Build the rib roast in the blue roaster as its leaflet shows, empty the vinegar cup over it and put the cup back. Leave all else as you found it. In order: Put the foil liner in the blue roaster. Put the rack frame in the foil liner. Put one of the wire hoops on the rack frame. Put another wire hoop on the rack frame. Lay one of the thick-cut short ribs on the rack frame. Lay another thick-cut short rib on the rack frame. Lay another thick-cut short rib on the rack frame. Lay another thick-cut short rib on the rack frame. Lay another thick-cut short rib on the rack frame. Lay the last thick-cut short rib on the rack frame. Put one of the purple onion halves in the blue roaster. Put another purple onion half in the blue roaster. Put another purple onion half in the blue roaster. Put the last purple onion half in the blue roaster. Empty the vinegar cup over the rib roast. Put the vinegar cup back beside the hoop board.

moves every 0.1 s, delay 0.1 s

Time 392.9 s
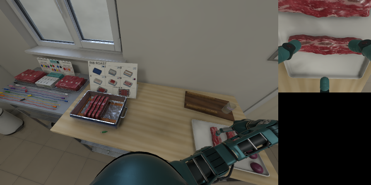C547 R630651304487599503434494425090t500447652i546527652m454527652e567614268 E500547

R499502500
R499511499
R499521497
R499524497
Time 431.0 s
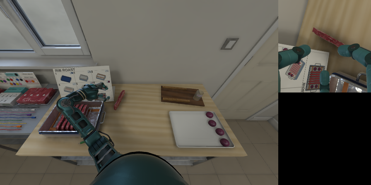C547 R443625364545570555482568429055t500464652i531518652m469518652e458628282 E500547

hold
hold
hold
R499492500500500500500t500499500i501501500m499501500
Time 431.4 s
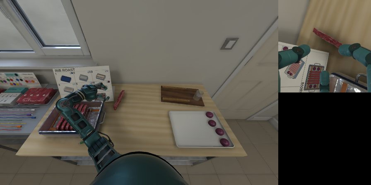C547 R442625364544570556483568429056t500463652i531518652m468518653e457628281 E500547

R500484500t500493500i506504500m494503500
R500481500t500488500i511506500m489506500
R502486501499500501500t500484500i514508500m486508500
R506499509495501505500t500486500i513508500m487507500
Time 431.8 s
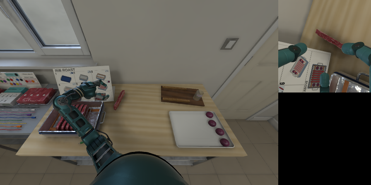C547 R442619364544570556483568429072t500455652i538522653m462522653e456626283 E500547

R511512518490502511500
R515521526485503515500
R518525529483504517500
R519526529483505519500
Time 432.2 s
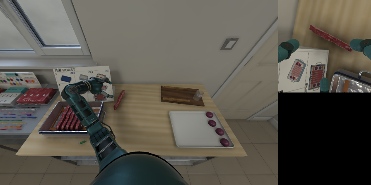C547 R447625372533585541470551419096t500444652i549528653m451528653e458622290 E500547

R518525526484505520500
R518524524485506520500
R519525523485507520500
R518528522486507519500
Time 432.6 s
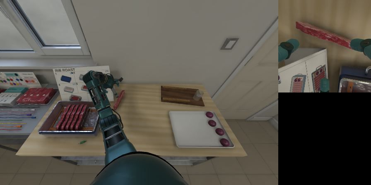C547 R454637383509598517452519414096t500444652i549528653m451528653e467615304 E500547

R516531520488507517500
R511531513492505512500
R505527506497502507500
R501516501
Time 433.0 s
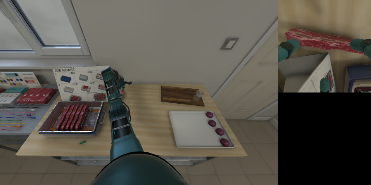C547 R459650389488599501444494418096t500444652i549528652m451528653e476608313 E500547

hold
R500499500500500500500
R500500500
hold
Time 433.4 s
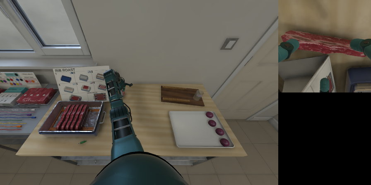C547 R460652389487599501444493418096t500444652i549528652m451528653e478609313 E500547

R500502501
R501511502
R503521503
R503525503500499499500
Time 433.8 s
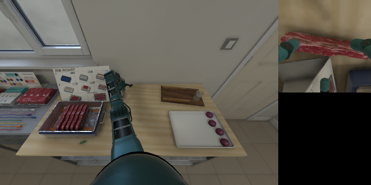C547 R460656390487599501444493418096t500444652i549528652m451528653e478609313 E500547

R502522503
R501519502
R501517501
R500516500
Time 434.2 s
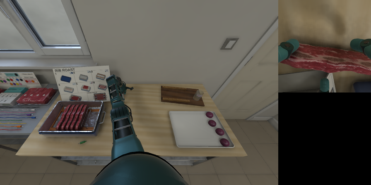C547 R461664391488599501444494417096t500444652i549528652m451528653e478609313 E500547

R500515500
R499510500m498501500
R499504500
Rm498501500
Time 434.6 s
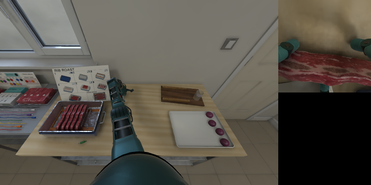C547 R461670391488599501444494417096t500444652i549528652m452528653e478610313 E500547

hold
Rt500503500i497498500m502499500
Rt500508500i493496500m507496500
Rt500512500i489494500m510494500
Rt500512500i489494500m510494500
Rt500512500i489494500m510494500
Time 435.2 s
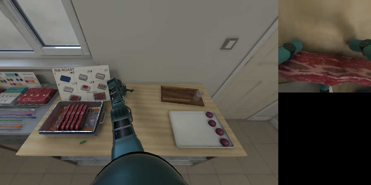C547 R461670391488599501444494417084t500450653i545526652m457525653e478610313 E500547

Rt500502500i494496500m501499500
Rt500513497i484491497m516491496
Rt500525492i470482488m531482487
Rt500534487i462478480m540477479
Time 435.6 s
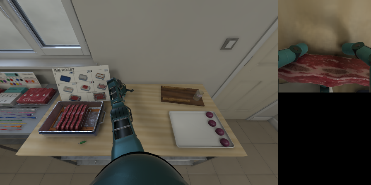C547 R461670391488599501444494417063t500460652i534520652m465520652e478610313 E500547

Rt500494502i507504503m492505503
Rt500483506i519511508m486508506
Rt500478507i524514509m484509506
Rt500491502i511506503m492505502
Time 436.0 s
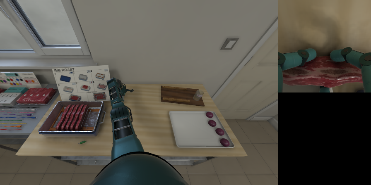C547 R461670391488599501444494417042t500469651i523513650m474515651e478610313 E500547

Rt500498500i503502500m498501500
Rt500499499i504502499m499501499
Ri505503499
Ri505503500
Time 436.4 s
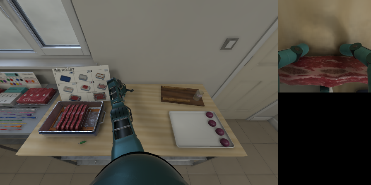C547 R461670391488599501444494417062t500460653i533519653m466520653e478610313 E500547

R500499500
R499495500500500498500
R499490499500500496500i499500500
R499486499500500495500i498499500
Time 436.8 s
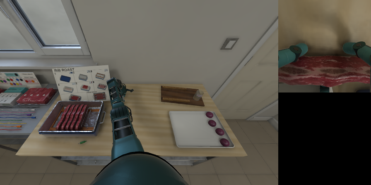C547 R461669391489599501444494417067t500459652i538522652m464521653e478609313 E500547

R499486499499500494500
R499486499499499494500
R499488499499499495500
R500493500500500497500
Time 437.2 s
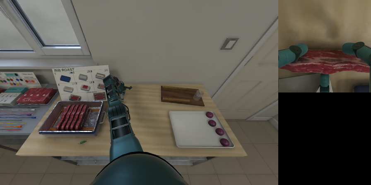C547 R460663390497600500444498417066t500459652i536521652m464521653e475607314 E500547

R500497500
hold
hold
hold
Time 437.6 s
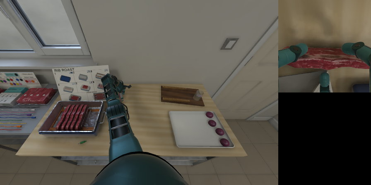C547 R460661390500600500444500417066t500459652i536521652m464521653e474606314 E500547

hold
R500501500
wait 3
Rt500505500i495497500m505497500
Rt500511500i490494500m510494500
Rt500512500i490494500m511494500
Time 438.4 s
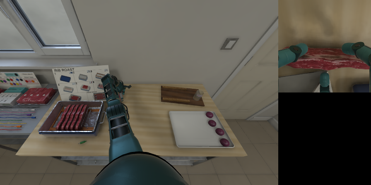C547 R460662390500600500444500417065t500460652i536521652m465520653e474606314 E500547

Rt500512500i490494500m511494500
Rt500512500i490494500m511494500
Rt500511500i489494500m510494500
Rt500505500i495497500m501500499
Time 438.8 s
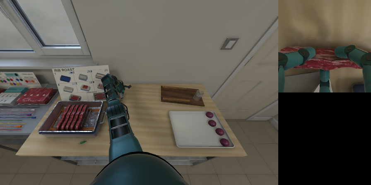C547 R460662390500600500444500417036t500475653i523514653m477513653e474606314 E500547

Rt500505500i495497500
Rt500507497i495497497m511494495
R500501500t500512494i488493493m518489492
Rt500509495i492495495m516491494
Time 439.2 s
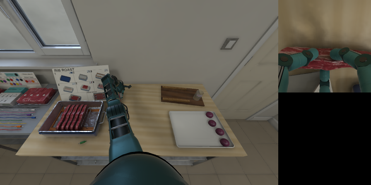C547 R460662390500600500444500417027t500479653i516509652m477513653e474606314 E500547

Rt500509496i492496496m517490493
Rt500510496i492495496m519489492
Rt500511495i490494494m521488490
Rt500513494i488493493m522487489
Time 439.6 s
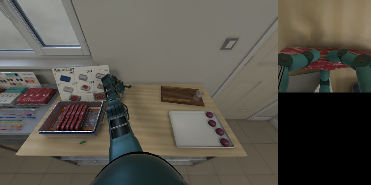C547 R460662390500600500444500417021t500482652i512507650m479512653e474606314 E500547

Rm523487488
Rt500512494
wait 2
R500490499
R500481497
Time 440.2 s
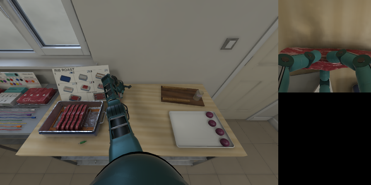C547 R460662390500600500444500417019t500484651i511506649m479512653e474606314 E500547

R500476491
R500476483
R500477475
R500477469
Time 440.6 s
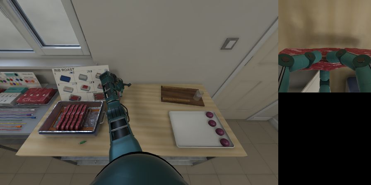C547 R461653386500600500444500417018t500485650i511506649m478513653e474610311 E500547

R498479466
R496480465499499501500
R493483464499499503500
R490484464499499504500
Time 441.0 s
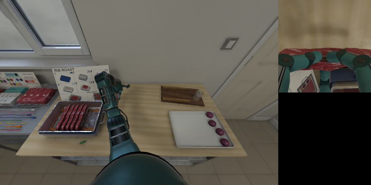C547 R460644373499600501445500417018t500485650i511506649m478513653e474619305 E500547

R487487465499498504500
R484489465500498504500
R479490468502497505500
R474491472504496505500
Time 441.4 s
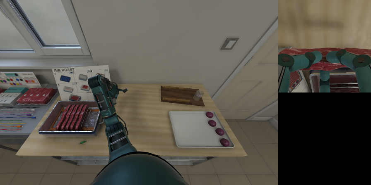C547 R454639357493600501447497415018t500485650i511506649m478513653e472624298 E500547

R468494479503496505500
R464497486501497505500
R462498493498499504500
R461499497496500503500
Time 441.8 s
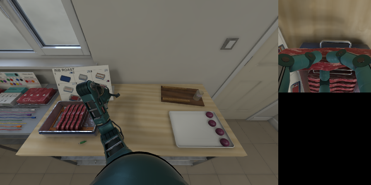C547 R441636348486599505452498412018t500485650i511506649m478513653e467627292 E500547

R460499498496500503500
R461500498498499503500
R462500498499499503500
R465501498500499504500
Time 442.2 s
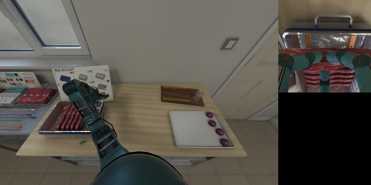C547 R424637347482598500452492412018t500485650i511506649m478513653e459621293 E500547

R475505498
R486509499500499502500
R494506500
R499502500
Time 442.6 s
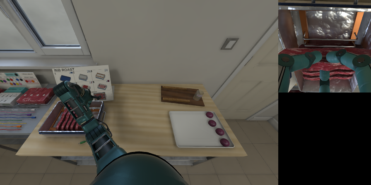C547 R413639346479598500454490412018t500486650i511506649m478513653e455618292 E500547

hold
hold
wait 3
R501498499
hold
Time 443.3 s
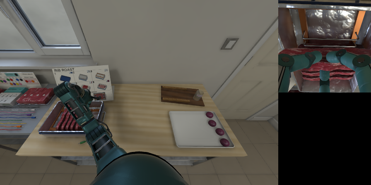C547 R412640346478598500454489412018t500486650i511506649m478513653e455619291 E500547

hold
hold
R498500499
R496501497500501502500
R501505497500501508500
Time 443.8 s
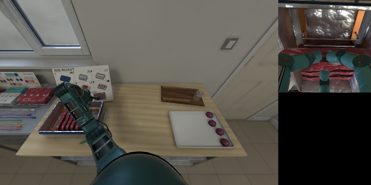C547 R412640346478598500454489412018t500486650i511506649m478513653e455619291 E500547

R507510499500500515500
R511513500500500518500
R510514500500500518500
R506514500500500512500
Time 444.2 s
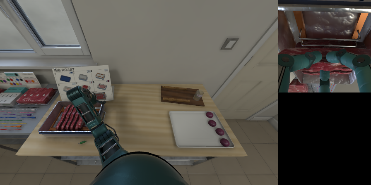C547 R413644345458591500457480412018t500486650i511506649m478513653e462626289 E500547

R501513499500500506500
R498510499
R499507500
R502504500
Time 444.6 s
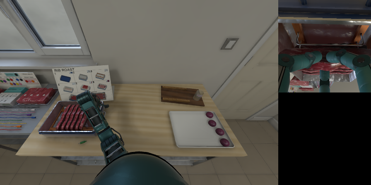C547 R414650345450587500459477412018t500486650i511506649m478513653e469632286 E500547

R504503500
R503502500500500497500
R501502500500500494500
R496503500500500489500
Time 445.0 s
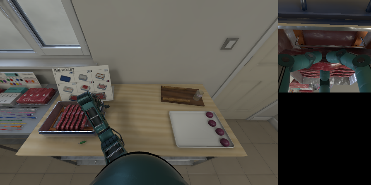C547 R415651345453588500458478412018t500486650i511506649m478513653e469632285 E500547

R492505500500500485500
R491506500500500484500
R492507500500500486500
R493508500500501489500
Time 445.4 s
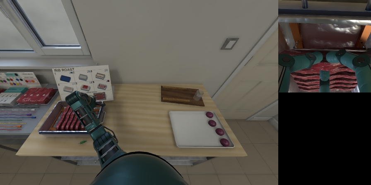C547 R412654345472596500455487412017t500487649i511506649m478513654e462627287 E500547

R494507499500501491500
R496504499500500495500
hold
hold
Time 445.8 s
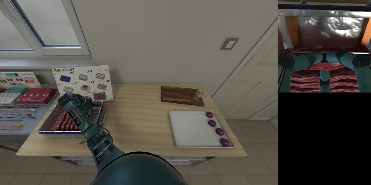C547 R410657345483599500453492412017t500487649i511506649m478513654e456623287 E500547

R500501500t500507496
Rt500502498i495497497m518489491
Rt500493501i505503501m508496496
Rt500487503i512507504m500500499
Rt500487503i513508504m499501499
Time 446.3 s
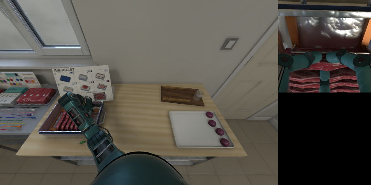C547 R410657345482598500453492412021t500484650i512507649m478513653e456623287 E500547

Rt500489503i512507503
Rt500492502i509505502
Ri507504501
Ri506503502
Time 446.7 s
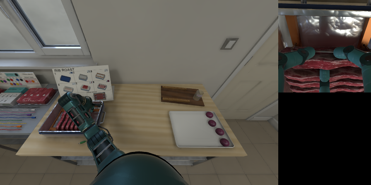C547 R410657345482598500453492412037t500472653i523513652m477513653e456623287 E500547

Rm500500499
R500501500t500503499i498499499m503498498
R501499500t500509497i492495497m508495497
R501497500t500513496i486492495m513493495
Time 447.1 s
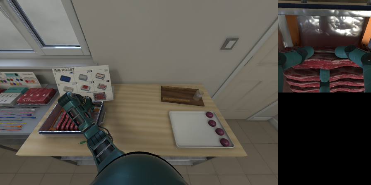C547 R410657345483598500453492412039t500471653i525514652m478513651e456623287 E500547

R502491500t500511496i487493495m512493495
R503486500t500508497i492495497m510494496
R503482500t500502499i497498499m507496497
R503482500t500499500i499500500m505497498
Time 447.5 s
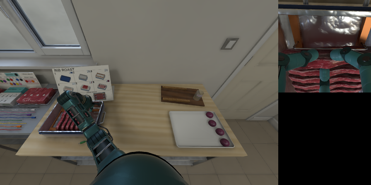C547 R411654345483598500453492412026t500479650i517510650m480512651e456623288 E500547

R502488500t500498501i501501501m504498499
Rt500498501i502501500m503499499
Rt500498502i503502501m502499500
Rt500498501
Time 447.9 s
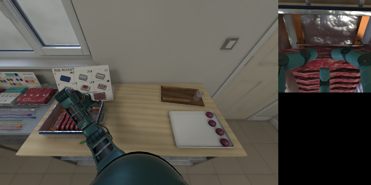C547 R412649345483598500453492412030t500476651i519511651m479512652e455622289 E500547

Rm499501500
Rt500497500i503502501m496502501
R500501500
Ri502501501
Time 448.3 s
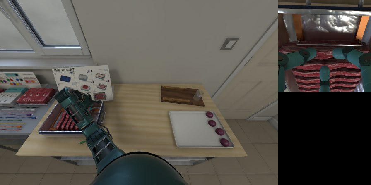C547 R412649345483598500453492412034t500474652i522513652m479512652e455621289 E500547

hold
hold
R499505500
R498510500
R498512499
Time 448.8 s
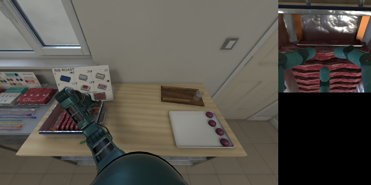C547 R412650345482598500453492412037t500473652i523513653m477513653e455622289 E500547

R498512500
R498512500
R498511500
R500508500
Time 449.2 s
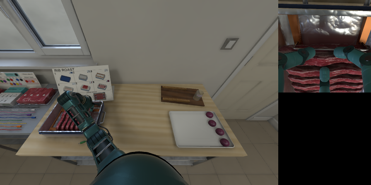C547 R411654345482598500453492412037t500473652i523513653m477513653e456623288 E500547

R500503500
hold
hold
hold
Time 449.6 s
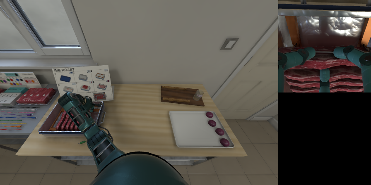C547 R410657345482598500453492412037t500473652i523513652m477513653e456623287 E500547

Rt500502501i498499500
Rt500507500i496497500
Rt500504500
Rt500505500i496497500
Rt500504500i496497500
Rt500503499i496498498m505497498
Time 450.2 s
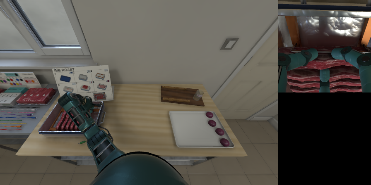C547 R410657345482598500453492412031t500478652i519511652m477513653e456623287 E500547

Rt500507496i490494495m512493495
Rt500512494i485491491m519489491
Rt500513494i485491491m519489491
Rt500510495
